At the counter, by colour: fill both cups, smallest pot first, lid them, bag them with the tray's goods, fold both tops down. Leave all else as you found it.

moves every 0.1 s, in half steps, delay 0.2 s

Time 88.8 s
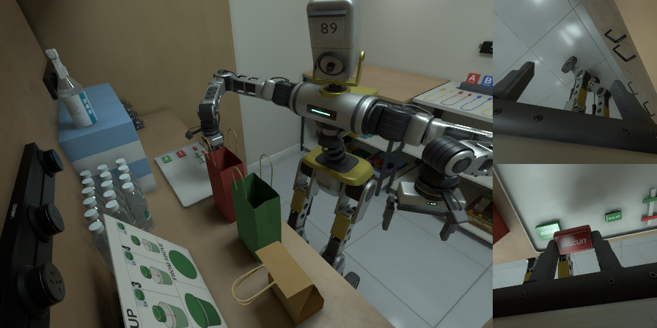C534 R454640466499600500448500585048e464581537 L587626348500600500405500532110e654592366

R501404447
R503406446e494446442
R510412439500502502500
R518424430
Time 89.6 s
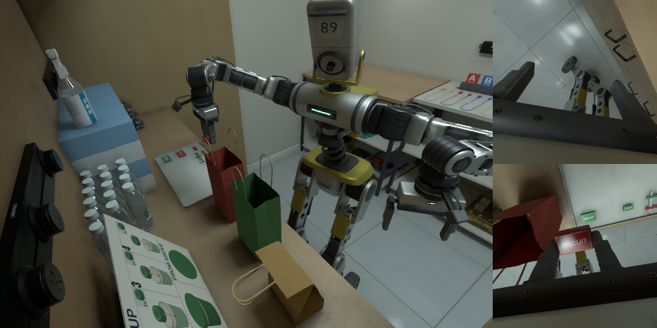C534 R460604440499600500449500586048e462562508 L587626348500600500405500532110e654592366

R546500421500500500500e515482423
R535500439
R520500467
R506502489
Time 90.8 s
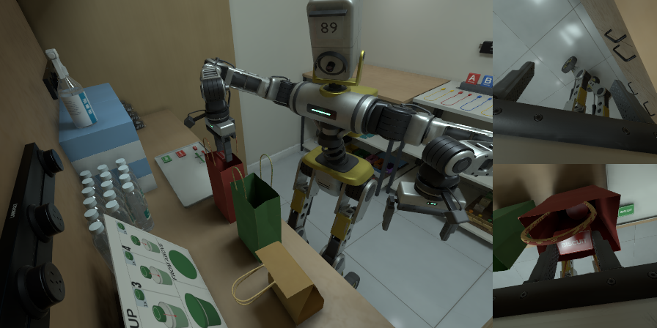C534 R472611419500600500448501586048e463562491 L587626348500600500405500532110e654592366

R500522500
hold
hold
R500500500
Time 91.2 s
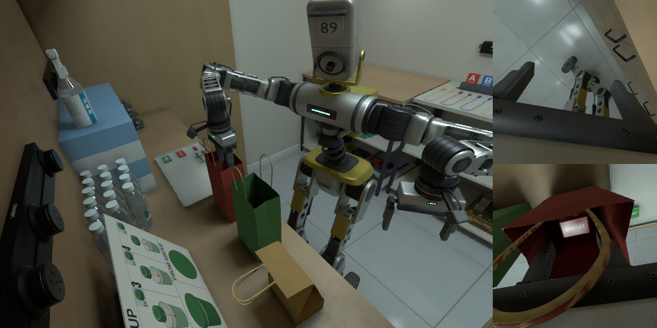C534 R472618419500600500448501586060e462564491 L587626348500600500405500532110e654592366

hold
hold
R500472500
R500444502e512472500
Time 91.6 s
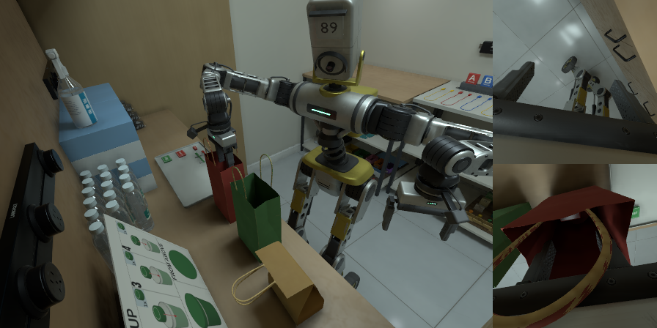C534 R472618419500600500448501586060e462564491 L587626348500600500405500532110e654592366

R497430506
R491436517
R472460546
R453486575
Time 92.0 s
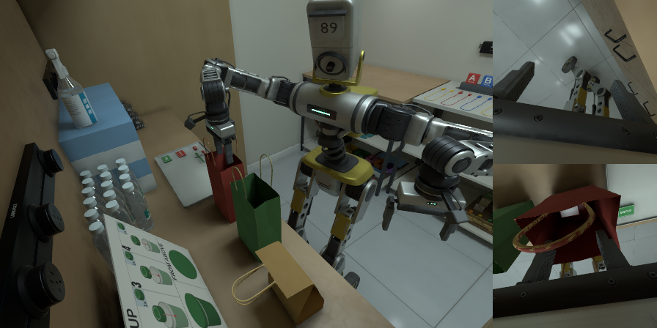C534 R472606420500600500448501585060e464559492 L587626348500600500405500532110e654592366

R446502590
R448508591e494518586
R459528584
R471552576
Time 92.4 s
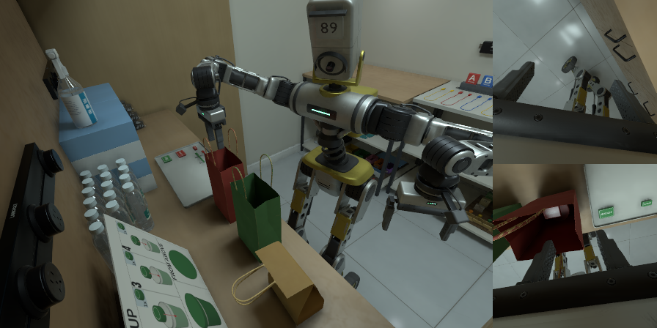C534 R462603436501600499448501586060e462562509 L587626348500600500405500532110e654592366

R490578559502500500500
R506592539502500500503
R515600529
R518602525e500534526
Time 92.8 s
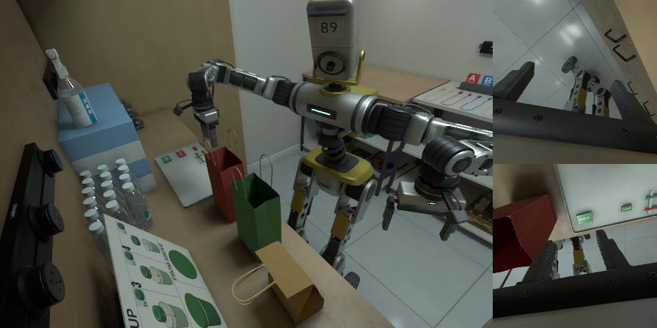C534 R457616450500600500448500586061e461571523 L587626348500600500405500532110e655592366

R520602524500498500500
R518596523
R515582519
R512564514
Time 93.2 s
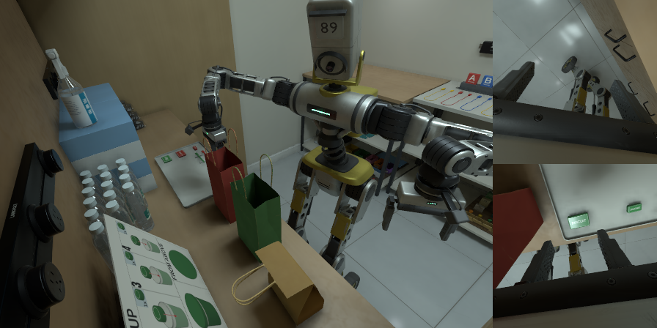C534 R461638456500600500447500585063e461579528 L587626348500600500405500532110e655592366

R507534507
R504510503
R500500500
hold
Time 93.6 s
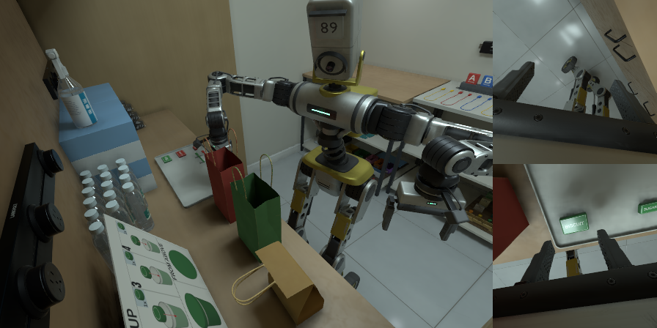C534 R463649458500600500447500585063e461582530 L587626348500600500405500532110e654592366

R500504500
R500520500
R500540500
R500552500
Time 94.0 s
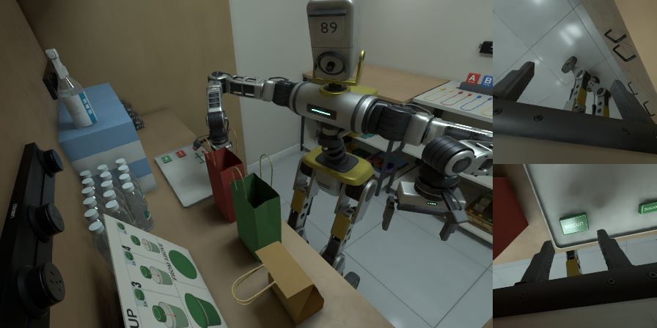C534 R463650458500600500447500585063e461583529 L587626348500600500405500532110e654592366

R500554500e495510491
R500550500
R500542500
R500526500
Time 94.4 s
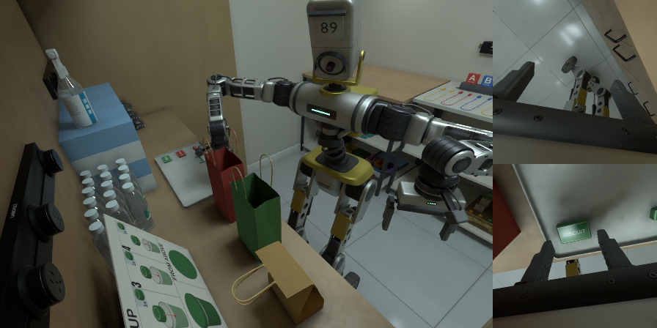C534 R463661458500600500447500585063e460586527 L587626348500600500405500532110e654592366

hold
R500500500
R500500500500500502482
hold
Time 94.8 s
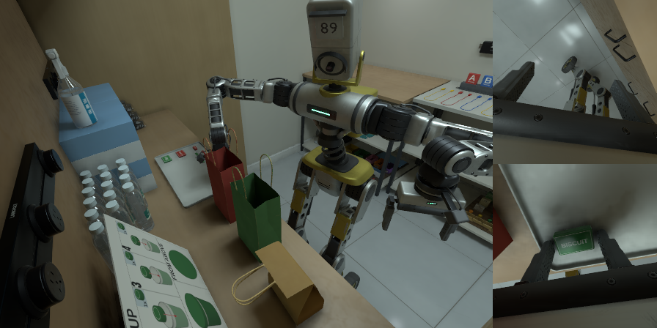C534 R463665458500600500447500585063e459587526 L587626348500600500405500532110e654592366

hold
hold
hold
hold
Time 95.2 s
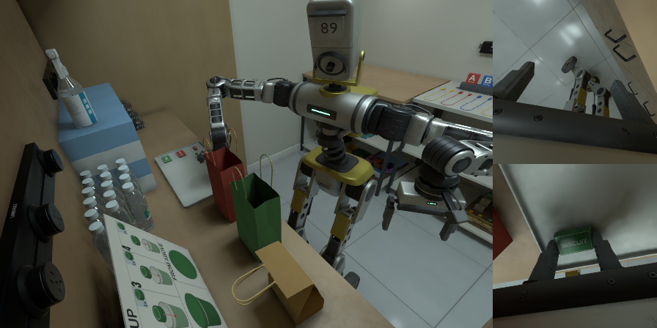C534 R463665458499600500447500585048e459587527 L587626348500600500405500532110e654592366

R500468500
R498436500
R495412495
R492402488
R487396484e503460492
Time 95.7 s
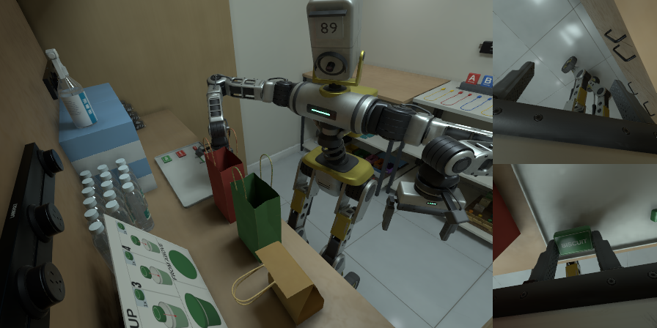C534 R463654458499600500447500585048e460584529 L587626348500600500405500532110e654592366

R485398479e502456486
R484400477
R484400477
R482400477
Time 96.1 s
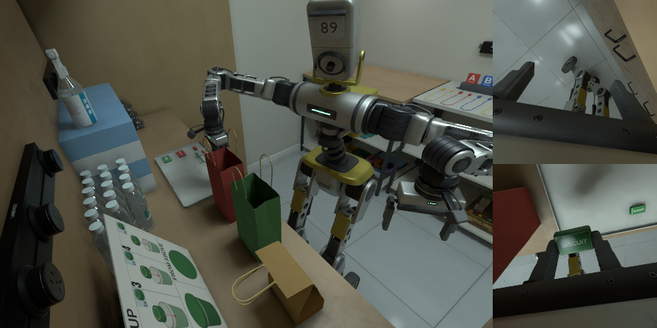C534 R460632454499600500447500585048e461575526 L587626348500600500405500532110e654592366

R484400473
R496408461e504454454
R509422445e504452438
R527450425e504460426
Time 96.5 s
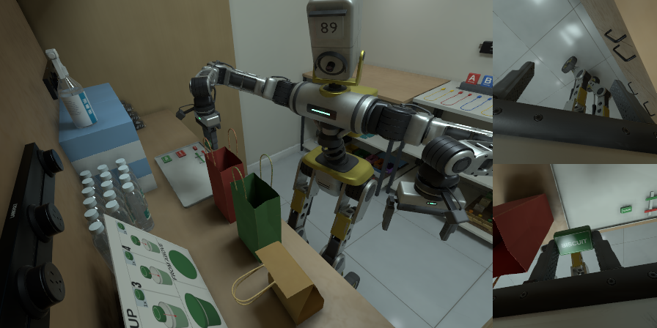C534 R457611448500600500447500585048e462567519 L587626348500600500405500532110e654592366

R543476414e506470416
R552494409e509476412
R554500410e513480411
R554502410e517484412
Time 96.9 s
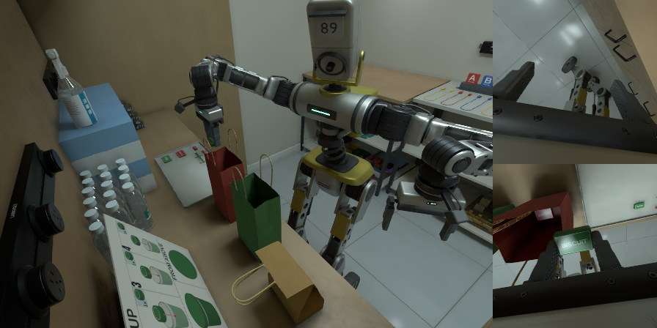C534 R465603430499600500447499585048e463560501 L587626348500600500405500532110e654592366

R552500409e523490411
R552500409e529492410
R554502410e536496409
R554500410e542498410
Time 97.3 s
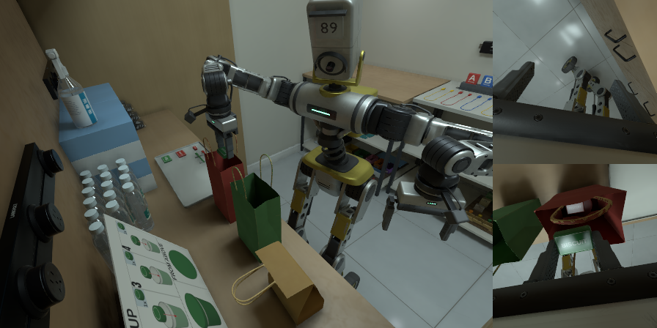C534 R477604411499600500447499585048e468557482 L587626348500600500405500532110e654592366

R552500409e550500409
R552500409
R551502411
R545500424
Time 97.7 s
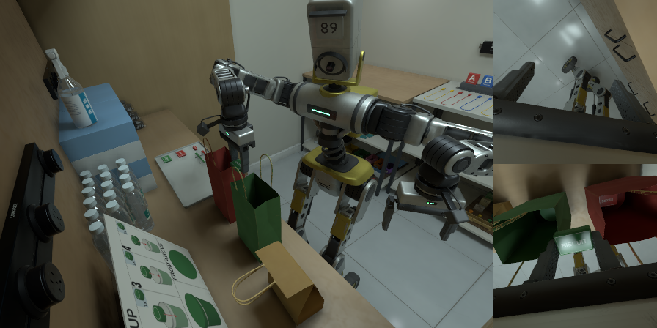C534 R490604389500600501447499585048e479557462 L587626348500600500405500532110e654592366

R536500441
R520500467
hold
hold
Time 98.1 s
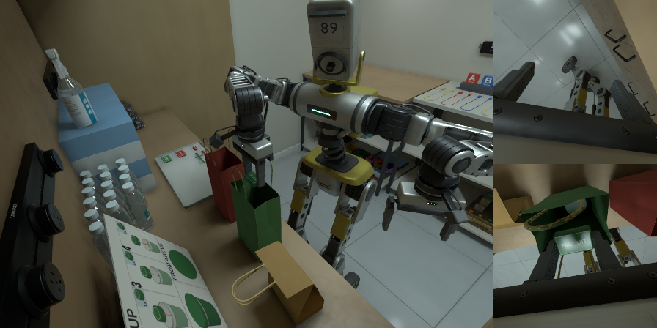C534 R496604379499600500447499585048e490560450 L587626348500600500405500532110e654592366

hold
R500516500
R498534500500500498500
R498546500
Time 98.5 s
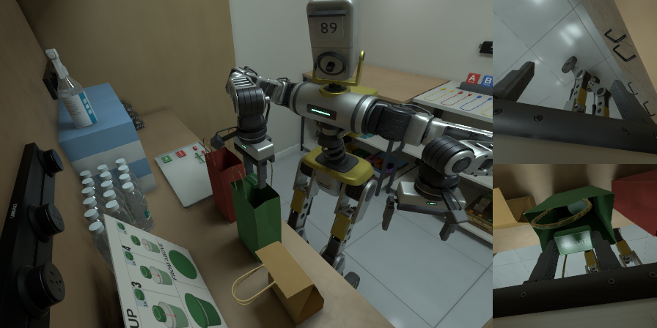C534 R496605379499600500447500585048e489561450 L587626348500600500405500532110e654592366

R498548500
R500544500
R500538500500500500512
R500522500
